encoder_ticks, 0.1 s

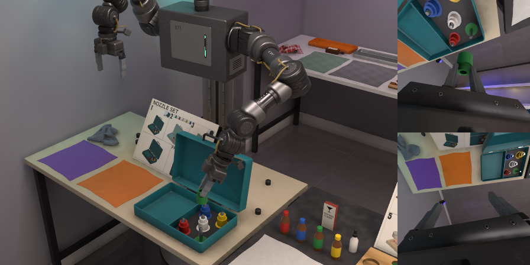R joints 147 -2 -144 96 -30 52 -172, 521 -85 551, 0 0 -100, 0 100 0, 110. L joints 89 57 -117 89 -35 6 79, 589 386 225, 33 -34 -88, 71 70 0, 26. Torso joints 920. Base. Camera 1756 1243 1230, -71 -53 -47, -59 81 -2
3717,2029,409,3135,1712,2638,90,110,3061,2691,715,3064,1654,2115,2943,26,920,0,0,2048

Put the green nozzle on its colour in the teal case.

3716,2030,409,3135,1712,2638,89,110,3006,2674,722,3016,1705,2121,2919,19,921,0,0,2048
